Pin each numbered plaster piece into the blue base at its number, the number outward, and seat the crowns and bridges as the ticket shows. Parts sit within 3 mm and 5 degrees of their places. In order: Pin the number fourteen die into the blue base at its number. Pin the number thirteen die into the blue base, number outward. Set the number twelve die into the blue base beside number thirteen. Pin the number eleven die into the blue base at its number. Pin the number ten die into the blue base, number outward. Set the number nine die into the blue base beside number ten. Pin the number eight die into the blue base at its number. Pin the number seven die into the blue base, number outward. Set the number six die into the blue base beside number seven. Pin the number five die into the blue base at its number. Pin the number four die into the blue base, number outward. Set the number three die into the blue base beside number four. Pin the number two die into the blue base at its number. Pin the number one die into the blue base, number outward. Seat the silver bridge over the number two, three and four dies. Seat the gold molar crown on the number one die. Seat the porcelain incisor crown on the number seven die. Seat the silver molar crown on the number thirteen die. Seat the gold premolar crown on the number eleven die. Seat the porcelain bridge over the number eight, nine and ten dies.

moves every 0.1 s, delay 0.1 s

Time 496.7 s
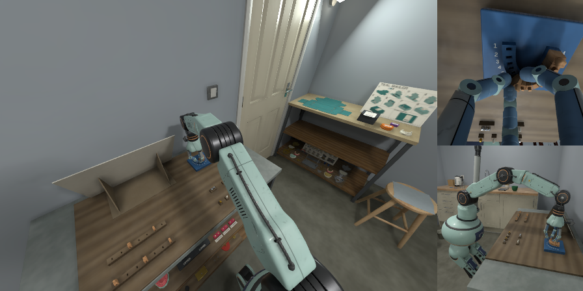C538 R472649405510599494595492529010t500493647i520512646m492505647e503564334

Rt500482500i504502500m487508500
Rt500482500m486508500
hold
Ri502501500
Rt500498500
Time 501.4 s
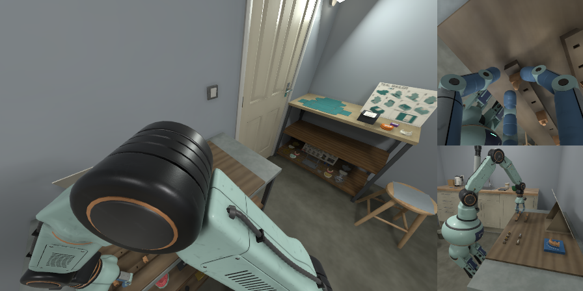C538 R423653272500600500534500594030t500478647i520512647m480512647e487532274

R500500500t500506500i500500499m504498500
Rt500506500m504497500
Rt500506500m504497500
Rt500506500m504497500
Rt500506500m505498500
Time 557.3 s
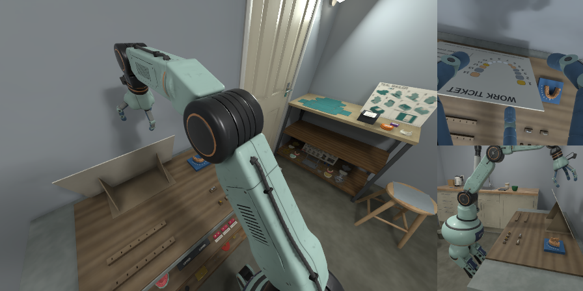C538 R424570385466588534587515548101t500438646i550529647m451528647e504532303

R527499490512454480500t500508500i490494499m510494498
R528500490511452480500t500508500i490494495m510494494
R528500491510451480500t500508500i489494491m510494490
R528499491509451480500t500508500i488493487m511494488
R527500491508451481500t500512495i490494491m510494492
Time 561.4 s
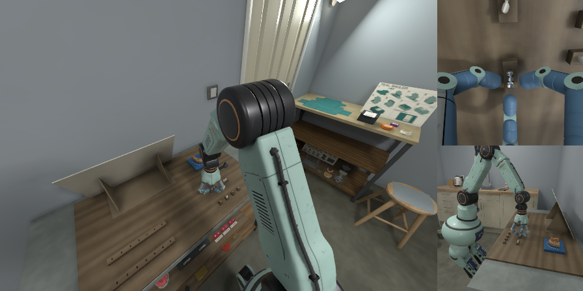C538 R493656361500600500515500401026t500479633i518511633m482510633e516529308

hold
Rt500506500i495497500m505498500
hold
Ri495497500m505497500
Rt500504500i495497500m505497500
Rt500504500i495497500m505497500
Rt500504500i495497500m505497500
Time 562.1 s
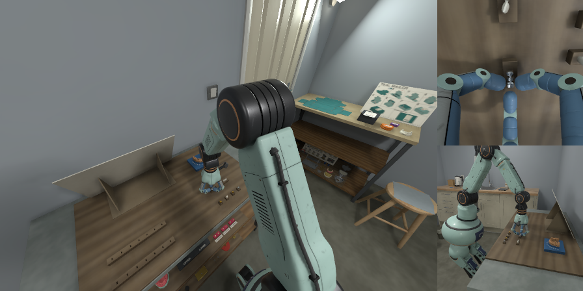C538 R493656361500600500515500401013t500485633i513507633m487507633e516529308

Rt500505499i495497499m505497499
Rt500505499i495497499m505497499
Rt500500499i500500499m505497500
Rt500501498i497497497m502499497
Rt500503497i495496495m504498495
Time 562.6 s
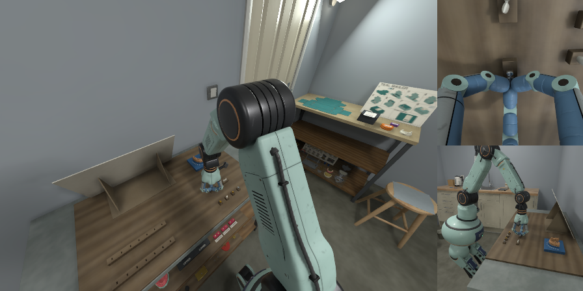C538 R493656361500600500515500401002t500490633i508505634m493504633e516529308

Rm503498496
Ri495497497
hold
R500499500
R500498500
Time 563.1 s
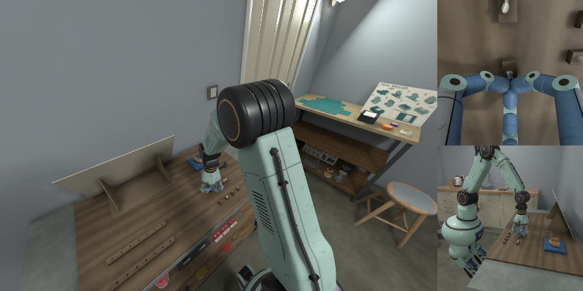C538 R493656361500600500515500401002t500490632i508505632m493504632e516529308

R500497500
R500495500
R500494500
R500495500
R500495500
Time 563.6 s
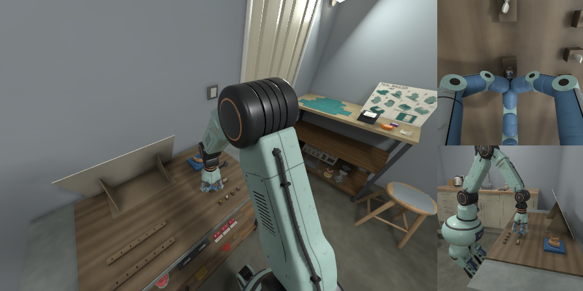C538 R493654361500600500515500401002t500490632i508505632m493503632e517528307

R500495500
R500496500m504499498
hold
hold
hold
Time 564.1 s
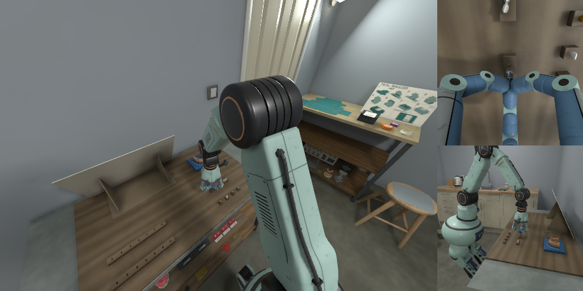C538 R493652361500600500515500401002t500490632i508505632m493504632e517527305

R499493501
R499486503500501500500
R497481506500503500500
R495481510500506500500
R491487517500510499500
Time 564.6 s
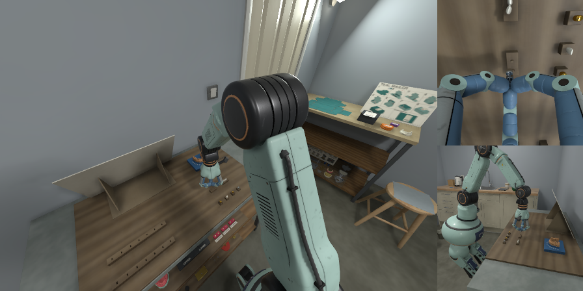C538 R492647362500600500513500401002t500490632i508505632m493504632e518526304

R488494523500513499500
R484499528500516500500
R483500531500519500500
R483500532500520499500
R483501532500520499500
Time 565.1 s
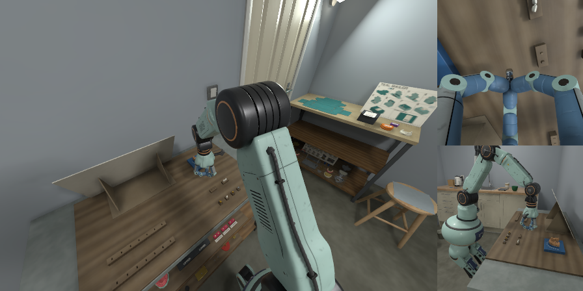C538 R485643375500600499486499401002t500490632i508505632m493504632e515532311

R483501531500521500500
R484501530500521500500
R485500529501521499500
R485500527501520499500
R485500525501521500500
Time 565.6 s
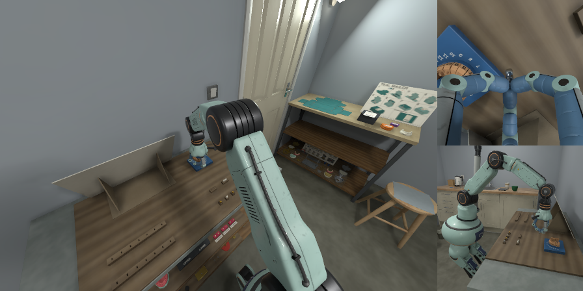C538 R476643392502600498448500414002t500490632i508505632m493504632e509544322

R487501523501520500500
R488501522500520500500
R489501521500520500500
R491500518501518499500
R493500514501516499500
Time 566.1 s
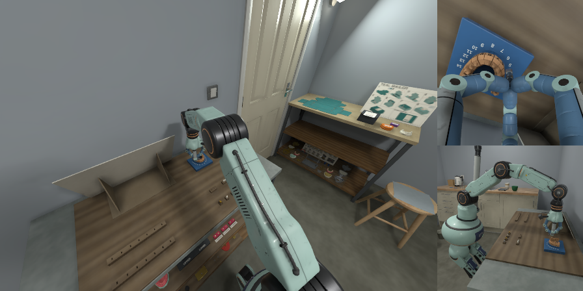C538 R469643405502600498419500441002t500490632i508505632m494504632e505557331

R494500510501512500500
R496501507500509500500
R498501504500505500500
R498502503501503500500
R499502501
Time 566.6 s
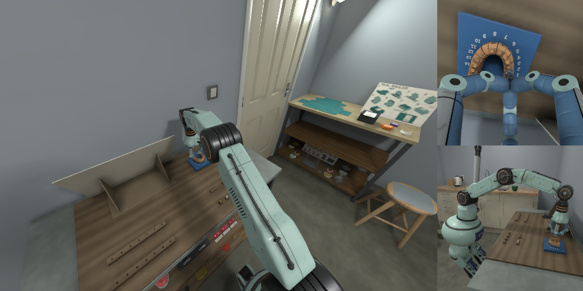C538 R466643410502600498409501459002t500490632i508505632m494504632e503565335

R500502500500500500500
hold
R500501500
hold
hold
hold
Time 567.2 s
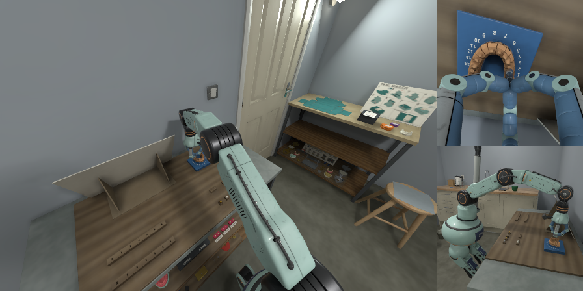C538 R466644410502600498408501460002t500490632i508505632m494504632e503566335

R500502500
R500504500
R500505500
R500504500
R500503500
R500502500
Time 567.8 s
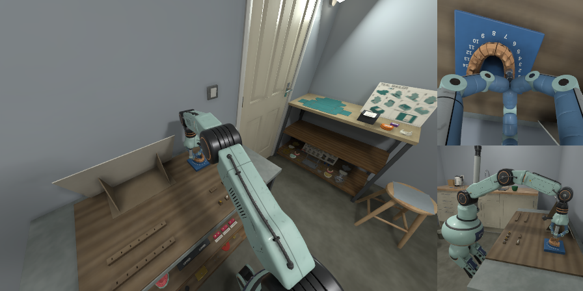C538 R466646410502600498408501460002t500490632i508505632m494504632e503566335

R500502500
hold
R500501500
R500501500
R500501500
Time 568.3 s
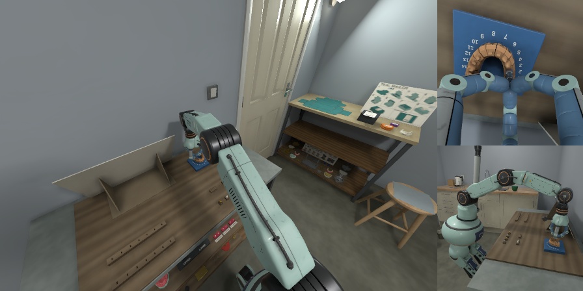C538 R466647410502600498408501460002t500490632i508505632m494504632e503567336

R500501500
R500502500
hold
R500501500
hold
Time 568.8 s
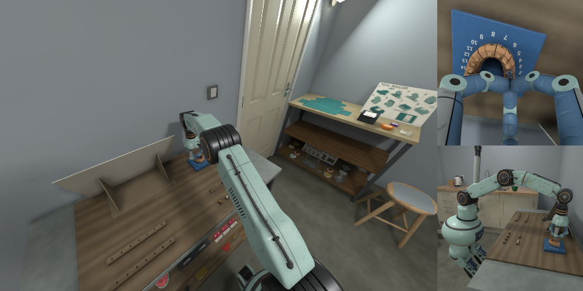C538 R466648410502600498408501460002t500490632i508505632m494504632e503567336

hold
Rt500502499i497498498m502500499
Rt500499500i499500500m501500500
Rt500498500i502501500m498501500
Rt500495500i504502500m496502500
Rt500489501i509505500m488507500
Rt500491500i509505500m486508500
